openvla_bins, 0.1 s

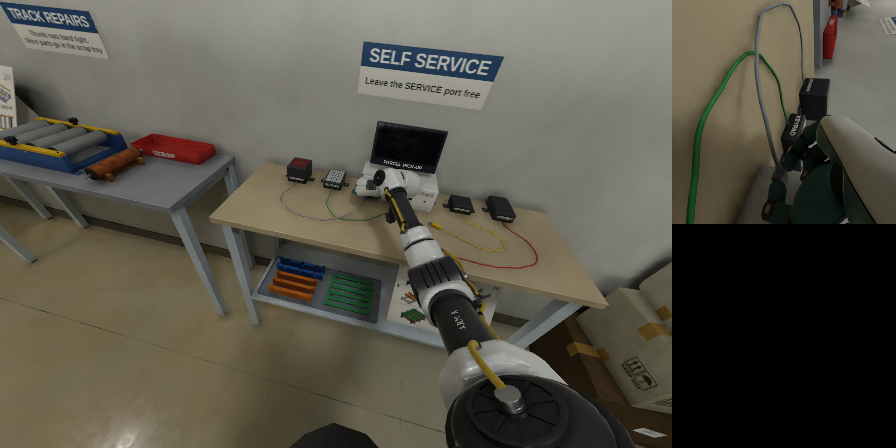R 110 -106 897, 10 7 99, -97 -20 11, 6, tips 22 32 107, 18 60 108, 7 45 63, -10 43 56, -22 41 51. Base. Head -35 35. Camera 548, 7 -75 -66

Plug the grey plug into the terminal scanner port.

128 128 128 128 128 128 0 128 128 128 128 128 128 128 128 128 128 128 128 128 128 128 128 128 128 128 128
